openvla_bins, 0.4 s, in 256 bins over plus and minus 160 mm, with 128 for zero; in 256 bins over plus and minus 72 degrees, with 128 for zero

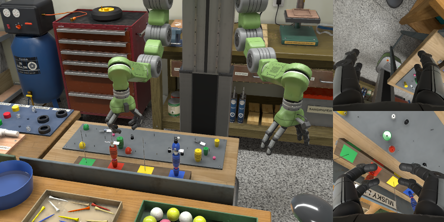R -162 72 1355, 2 87 49, 90 -23 36, 42, tips 19 -29 131, 18 29 131, -18 29 131, -18 -29 131. L 410 115 1203, 3 87 50, -95 18 -26, 126, tips 18 74 147, 18 -74 147, -18 -74 147, -18 74 147. Base. Camera 871, -2 -87 -50

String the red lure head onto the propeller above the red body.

127 175 167 130 168 151 86 128 128 128 128 128 128 128 128 128 128 128 128 128 129 128 128 128 128 255 128 128 128 128 128 128 128 128 128 128 128 128 128 128 128
